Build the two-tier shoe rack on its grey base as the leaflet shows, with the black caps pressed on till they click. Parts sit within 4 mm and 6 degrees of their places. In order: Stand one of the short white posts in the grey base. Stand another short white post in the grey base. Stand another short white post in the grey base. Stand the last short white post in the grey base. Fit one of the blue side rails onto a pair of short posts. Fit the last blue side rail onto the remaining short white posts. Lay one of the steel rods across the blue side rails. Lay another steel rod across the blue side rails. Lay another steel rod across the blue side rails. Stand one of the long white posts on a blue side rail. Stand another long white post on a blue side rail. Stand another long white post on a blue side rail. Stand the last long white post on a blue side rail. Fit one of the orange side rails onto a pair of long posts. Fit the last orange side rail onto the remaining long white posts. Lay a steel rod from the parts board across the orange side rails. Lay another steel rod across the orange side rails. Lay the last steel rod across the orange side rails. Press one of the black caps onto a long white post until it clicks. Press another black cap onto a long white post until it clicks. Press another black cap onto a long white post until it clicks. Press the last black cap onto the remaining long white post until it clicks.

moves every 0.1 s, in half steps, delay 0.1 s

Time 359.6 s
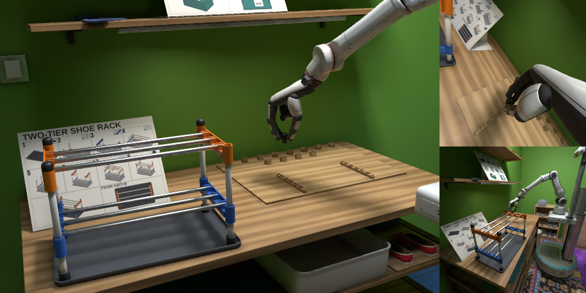C517 R550601617499600501420499561017t521545677i534584679m508584678r485561580l468560573e645486535

R454464404498492501500
R454464404498492501500
R454464406498490501500
R452464404498490499500
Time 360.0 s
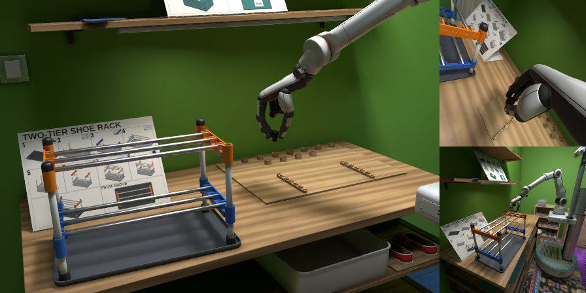C517 R538592593499600501417499555017t521545677i534584679m508584678r485561580l468560573e646483526

R454464404498492499500
R454464406498492501500
R454462406498492501500
R454462406498492501500
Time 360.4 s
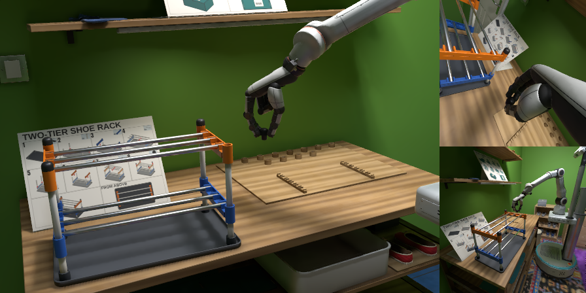C517 R528584572499600500413499550017t521545677i534584679m508584678r485561580l468560573e647481520

R452464404498490501500
R452464404499490502500
R454464404499492502500
R456464405498492501500
